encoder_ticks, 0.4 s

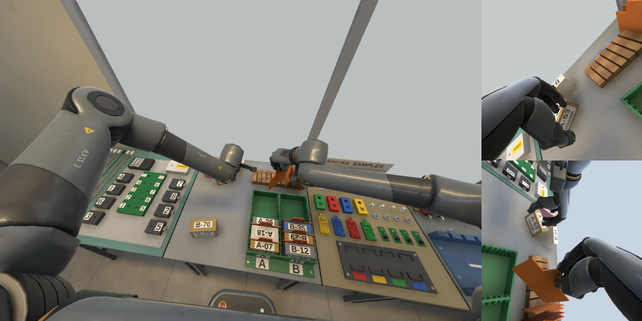R joints 59 66 -79 116 41 -41 26, 584 -121 223, 23 -18 -96, 61 79 0, 0, tips 17 41 123, 24 55 124, 6 53 124, -13 41 58. L joints 93 39 -123 99 50 -47 97, 598 79 147, -11 17 -98, -99 8 12, 44, tips 16 -16 124, 26 -77 125, 6 -77 125, -13 -40 66. Torso joints 788. Base. Camera 129 7 743, 68 6 -73, 9 -100 0
2719,2801,1144,3367,2510,1584,2339,0,17,41,123,24,55,124,6,53,124,-13,41,58,3110,2492,649,3169,2612,1518,3154,44,16,-16,124,26,-77,125,6,-77,125,-13,-40,66,788,0,0,2048

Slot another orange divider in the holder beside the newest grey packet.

2642,2721,1170,3480,2279,1257,2701,0,22,74,105,22,36,115,6,37,114,-13,42,57,3021,2420,670,2872,2649,1696,3074,45,17,-16,124,27,-77,125,6,-77,125,-13,-40,66,788,0,0,2048
